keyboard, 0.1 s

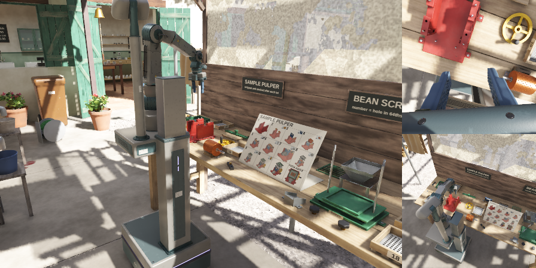R -16 303 1847, 7 100 5, 85 -4 -52, 50. Base. Camera 652, 0 31 95, 100 0 0

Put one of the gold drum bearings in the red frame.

B 24 0 -0.1
